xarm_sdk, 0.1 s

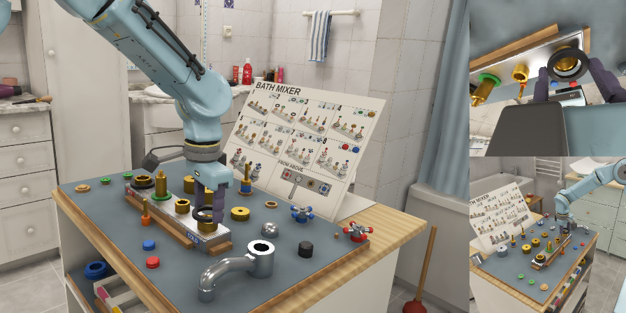R 567 -40 887, 0 0 -100, -17 -99 0, 57. Base. Camera 188 -541 1179, 64 70 -30, 75 -66 4
arm.set_servo_cartesian([566.8, -40.0, 887.2, -179.9, 0.2, -9.8])
arm.set_gripper_position(667)
base.move(0.0, 0.0, 0.0)

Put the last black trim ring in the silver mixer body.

arm.set_servo_cartesian([566.8, -40.0, 875.2, -179.9, 0.2, -9.8])
arm.set_gripper_position(559)
base.move(-0.3, 0.0, 0.0)
